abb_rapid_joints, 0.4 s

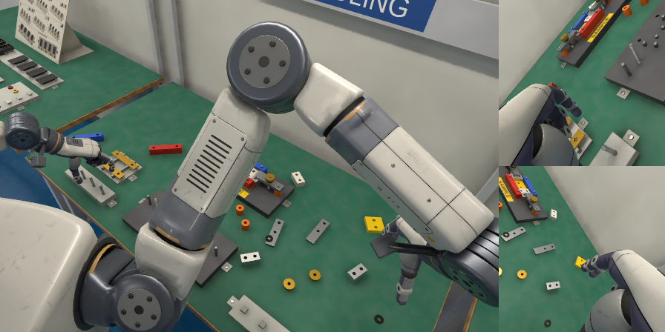R joints 143 19 76 109 -107 -93 -131, 192 -595 325, 0 0 -100, 100 0 0, 96, tips 15 -12 123, 23 106 124, 6 106 125, -10 40 66, -21 39 60. L joints 66 57 -74 118 75 -50 3, 493 131 107, 4 -7 -100, -56 83 -8, 53, tips 15 2 124, 15 -89 123, 6 -43 74, -10 -40 66, -21 -39 60. Torso joints 665. Base. Camera -131 -368 832, 71 6 -70, 13 -99 4
T_ROB_R: MoveAbsJ [143.0,19.3,76.2,109.2,-107.0,-92.7,-130.7], vmax, fine, tool0;
T_ROB_R: g_MoveTo 96.0;
T_ROB_R: Set_thumb [15.1,-12.3,123.0];
T_ROB_R: Set_index [23.2,105.5,124.3];
T_ROB_R: Set_middle [5.9,106.3,125.3];
T_ROB_R: Set_ring [-9.8,40.1,66.0];
T_ROB_R: Set_little [-21.4,38.8,60.1];
T_ROB_L: MoveAbsJ [65.6,57.4,-74.2,117.6,74.7,-50.0,2.9], vmax, fine, tool0;
T_ROB_L: g_MoveTo 53.0;
T_ROB_L: Set_thumb [15.3,1.9,124.5];
T_ROB_L: Set_index [15.1,-88.7,122.8];
T_ROB_L: Set_middle [6.1,-43.5,74.2];
T_ROB_L: Set_ring [-9.5,-40.0,66.3];
T_ROB_L: Set_little [-21.0,-38.7,60.0];
Set_torso [665.5];
Set_base [0.0,0.0,0.0];

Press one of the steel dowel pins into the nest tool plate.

T_ROB_R: Set_thumb [14.9,-12.0,123.1];
T_ROB_R: Set_index [23.1,105.7,124.2];
T_ROB_R: Set_ring [-9.8,40.2,66.7];
T_ROB_R: Set_little [-21.1,38.7,60.4];
T_ROB_L: MoveAbsJ [63.1,56.9,-75.2,116.5,72.2,-47.6,2.4], vmax, fine, tool0;
T_ROB_L: g_MoveTo 28.5;
T_ROB_L: Set_thumb [15.4,-15.5,107.0];
T_ROB_L: Set_index [16.4,-70.3,107.7];
T_ROB_L: Set_middle [6.3,-43.1,74.5];
T_ROB_L: Set_ring [-10.4,-39.6,66.3];
T_ROB_L: Set_little [-20.7,-38.4,60.5];
